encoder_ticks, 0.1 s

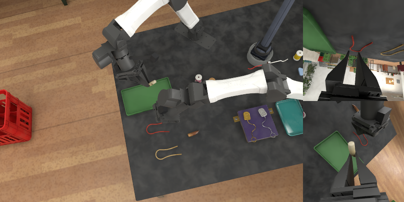R joints -14 22 81 73 55 49, 437 -264 159, 20 54 -82, 83 36 44, 11. L joints 47 58 43 38 95 6, 490 -149 42, 50 -42 -76, 64 77 0, 22. Camera 719 114 1128, -22 -31 -93, -62 78 -11
1893,2298,2965,2877,2675,2601,11,2585,2708,2542,2481,3128,2111,22

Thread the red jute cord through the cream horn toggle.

1893,2298,2965,2877,2675,2601,8,2587,2753,2498,2485,3132,2115,22
